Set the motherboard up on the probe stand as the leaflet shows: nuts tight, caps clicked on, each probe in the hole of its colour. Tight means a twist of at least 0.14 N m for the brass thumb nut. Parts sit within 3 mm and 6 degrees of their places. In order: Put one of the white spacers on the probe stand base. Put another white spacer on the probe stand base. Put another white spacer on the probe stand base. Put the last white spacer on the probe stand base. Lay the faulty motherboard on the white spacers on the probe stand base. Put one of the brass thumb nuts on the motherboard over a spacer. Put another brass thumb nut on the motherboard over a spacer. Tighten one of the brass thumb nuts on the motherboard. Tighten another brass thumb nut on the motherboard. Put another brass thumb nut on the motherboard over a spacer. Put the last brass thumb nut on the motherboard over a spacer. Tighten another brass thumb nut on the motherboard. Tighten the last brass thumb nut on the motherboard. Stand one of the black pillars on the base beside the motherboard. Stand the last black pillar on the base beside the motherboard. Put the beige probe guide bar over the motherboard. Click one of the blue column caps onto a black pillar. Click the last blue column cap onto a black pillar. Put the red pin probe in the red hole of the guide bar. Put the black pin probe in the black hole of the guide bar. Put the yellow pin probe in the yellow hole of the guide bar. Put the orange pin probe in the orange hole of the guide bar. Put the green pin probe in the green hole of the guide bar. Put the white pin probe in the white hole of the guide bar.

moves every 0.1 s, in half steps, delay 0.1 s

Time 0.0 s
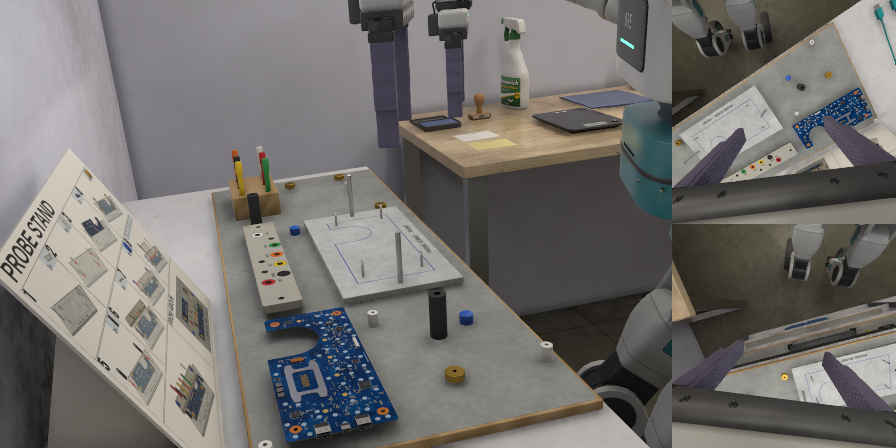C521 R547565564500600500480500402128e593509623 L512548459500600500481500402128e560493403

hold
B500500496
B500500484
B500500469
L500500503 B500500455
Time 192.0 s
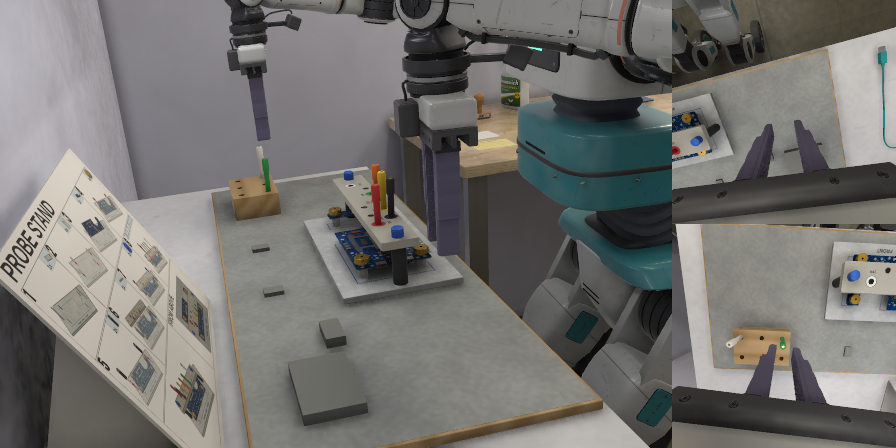C521 R455576575501600500511500401025e518518616 L521576431500600500511500401034e581518387

R499522498
R500508500
hold
hold
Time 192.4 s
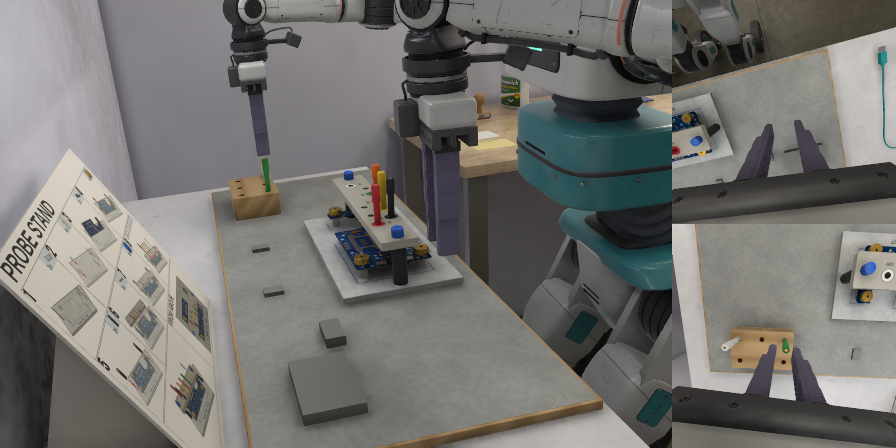C521 R455580576500600500511500401025e518519617 L521576431500600500511500401034e581518387

hold
hold
R500500497
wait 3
R500516497
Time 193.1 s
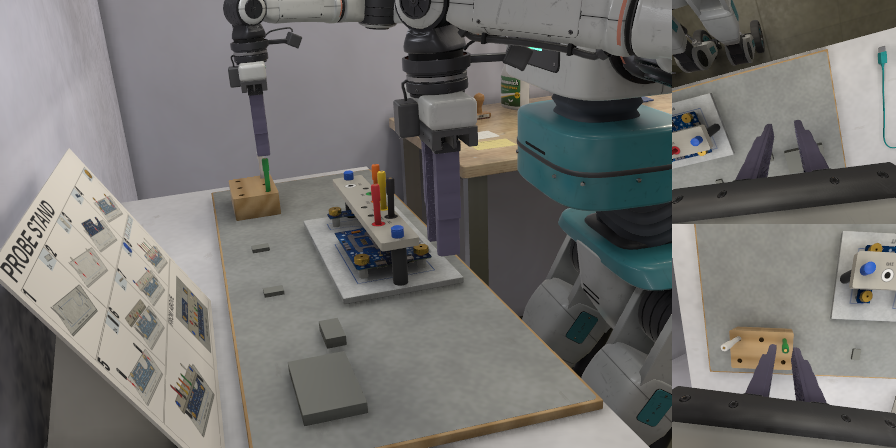C521 R455580575500600500511500401025e518519616 L521576431500600500511500401034e581518387

R501532494
R500538497
R500532500
R502520499
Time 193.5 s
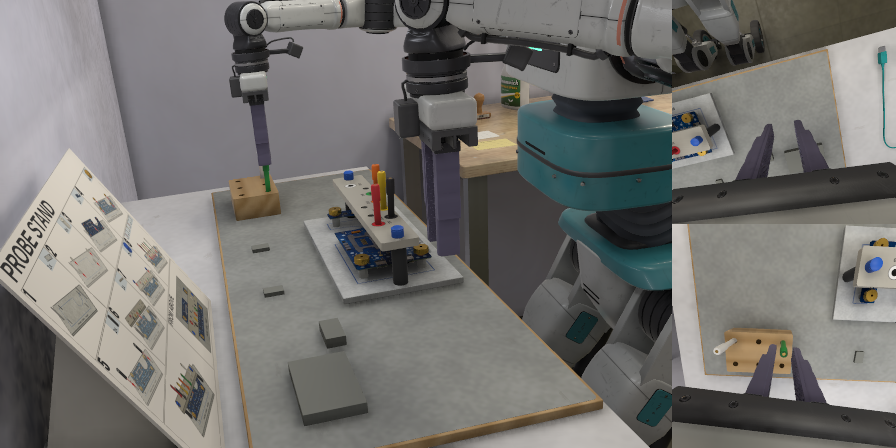C521 R455587575500600500511500401025e517523617 L521576431500600500511500401034e581518387

hold
R500500500
hold
R500500500500500500475
hold
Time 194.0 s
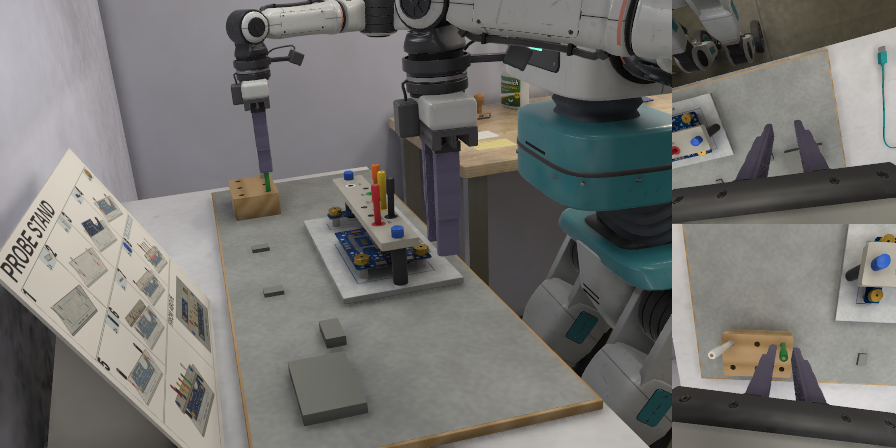C521 R455588574500600500511500401025e517523617 L521576431500600500511500401034e581518387

hold
hold
hold
hold
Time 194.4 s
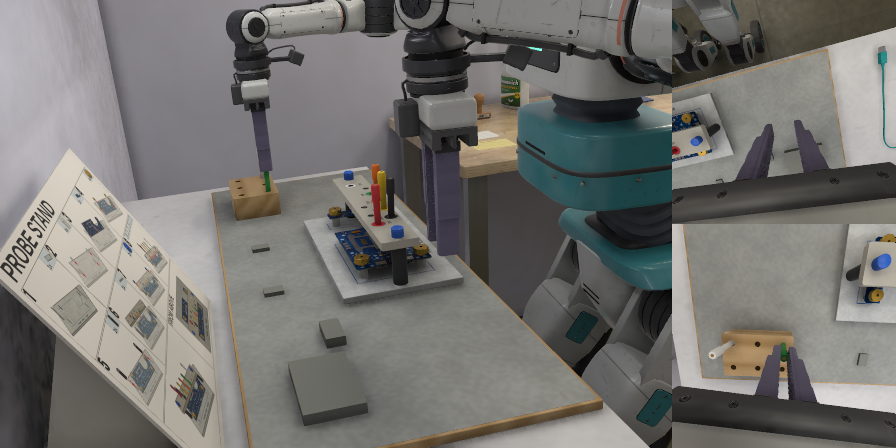C521 R455588575500600500511500401011e517523617 L521576431500600500511500401034e581518387

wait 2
R499480498
R499458498
R502438499
R503430500e506466498
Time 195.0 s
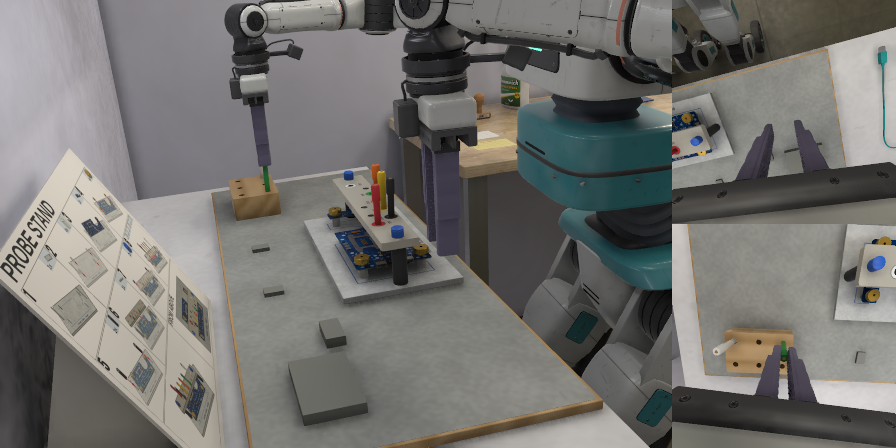C521 R455582574500600501511501401011e517520616 L521576431500600500511500401034e581518387

R502418499e502460489
R509412491e502460486
R532432469e502470493
R557460449e508480504
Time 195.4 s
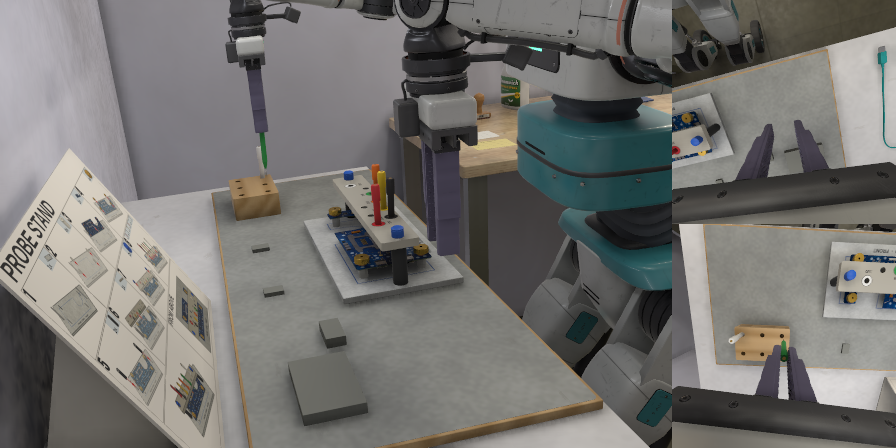C521 R457565573500600500511500401011e518512615 L521576431500600500511500401034e581518387

R569482438e506486505
R573494434
R575500430
R574502429
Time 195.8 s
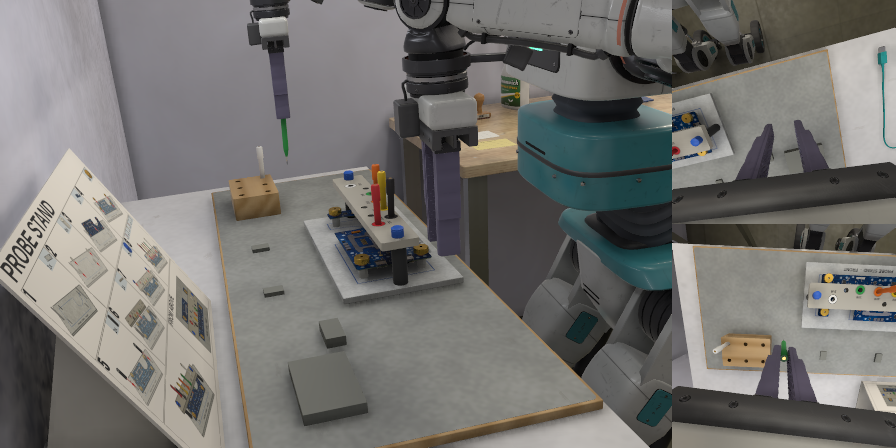C521 R472561559499600500511501401011e519510615 L521576431500600500511500401034e581518387

R574502429
R574500431e495488479
R574500431e493486473
R574500431e491486467
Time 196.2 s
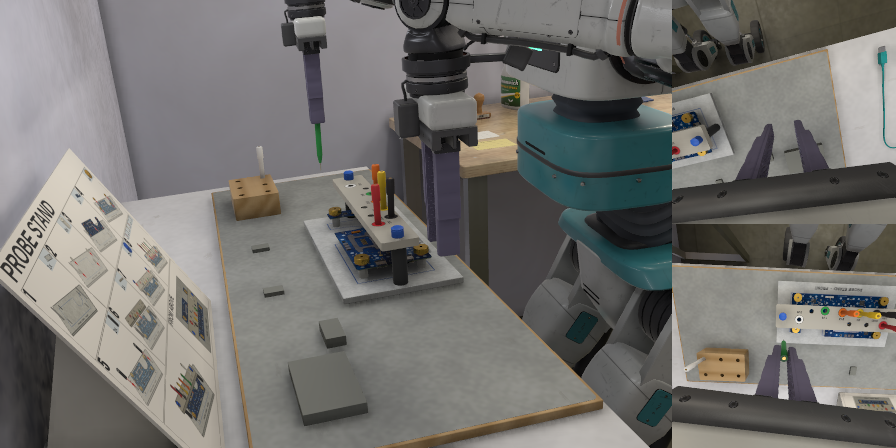C521 R488561543499600500511500401011e517508610 L521576431500600500511500401034e581518387

R574502431e489486458
R569506435
R547518456
R524530478
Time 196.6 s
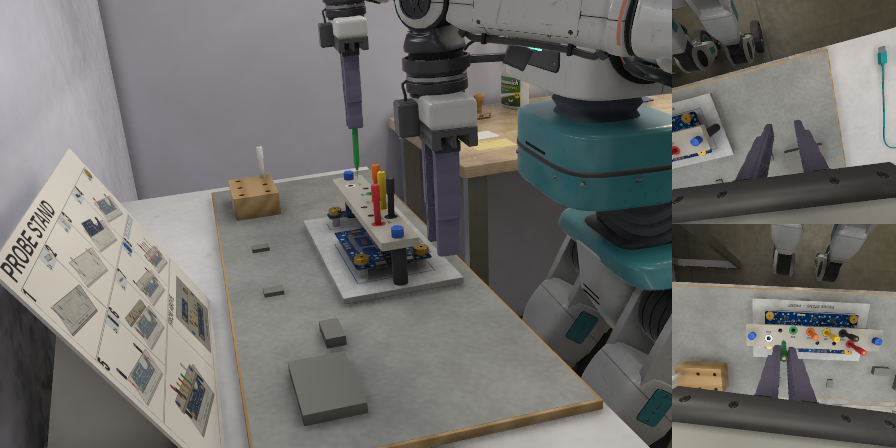C521 R503562529500600501511501401011e515506602 L522576431500600500511500401034e581518387

R510524493
hold
hold
hold
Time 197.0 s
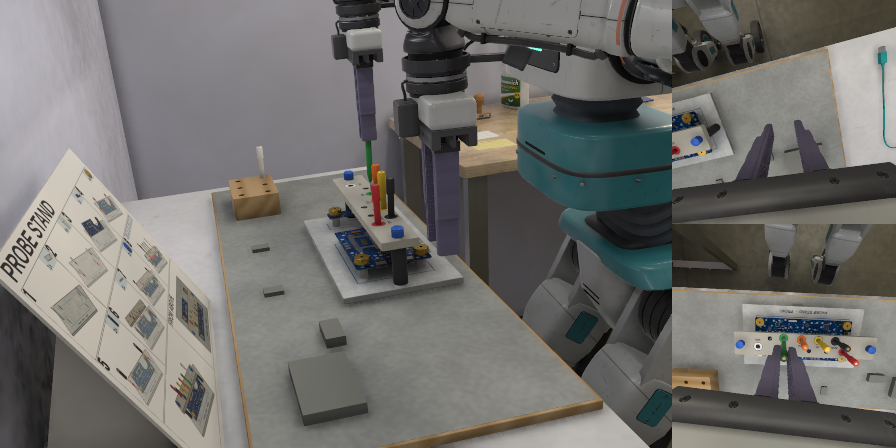C521 R505566527500600500511500401011e515507602 L522576431500600500511500401034e581518387

R498512501
R500526500
R501536502
R500538500
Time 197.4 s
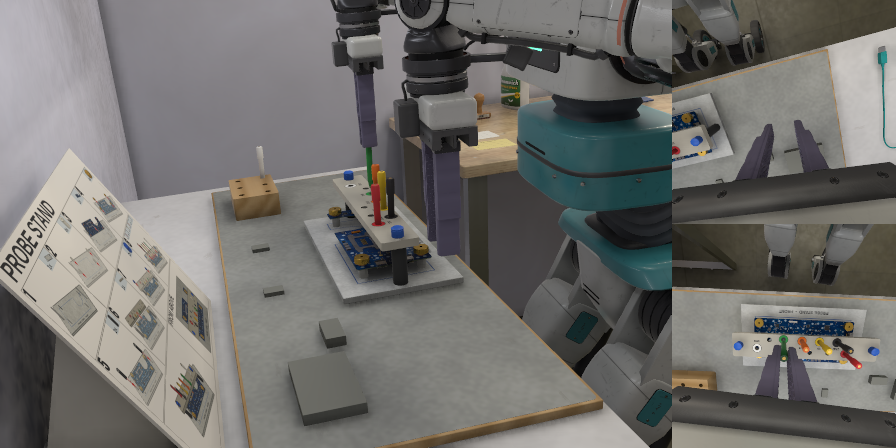C521 R505571528500600500511500401011e514509602 L521576431500600500511500401034e581518387

R500540500
R500540500
R500532500
R500520500
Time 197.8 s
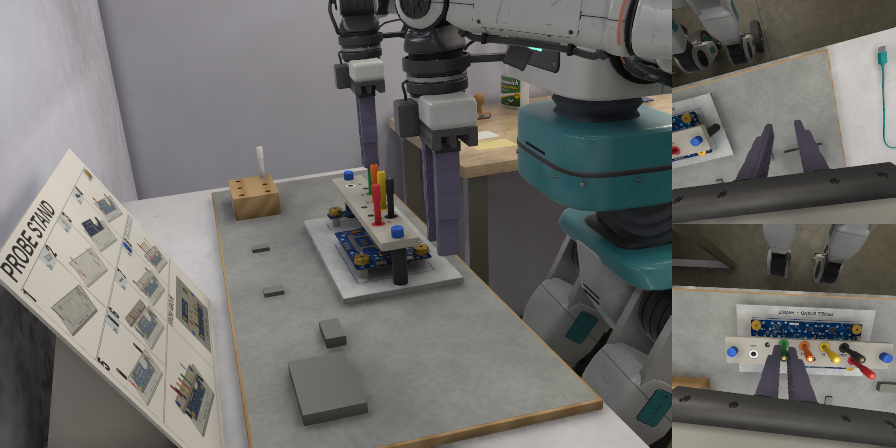C521 R505579527500600500511500401011e513514602 L521576431500600500511500401034e581518387

hold
R500502500
hold
hold
R500500500500500500514
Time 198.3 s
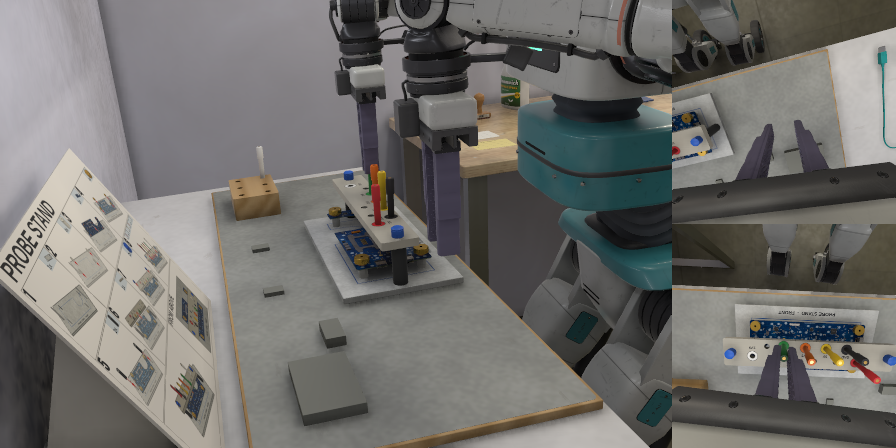C521 R505580527500600500511500401011e513514602 L522576431500600500511500401034e581518387

hold
hold
hold
hold
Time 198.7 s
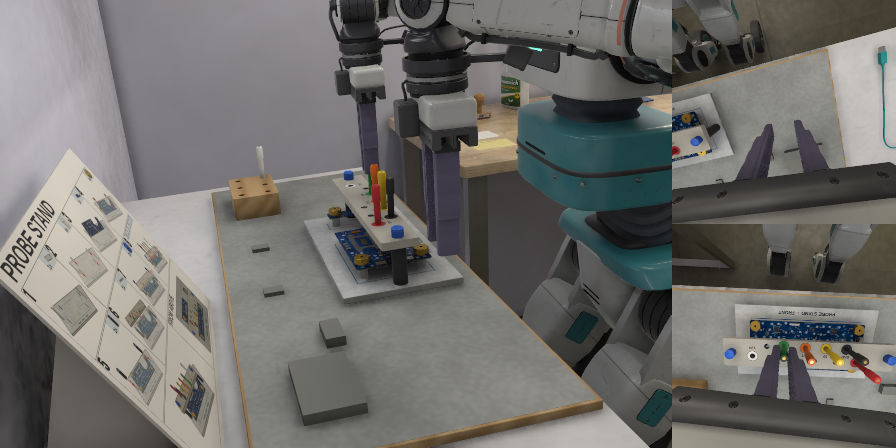C521 R505580527500600500511500401025e513514602 L521576431500600500511500401034e581518387

hold
R500486500
R500462500e506474498
R489448515
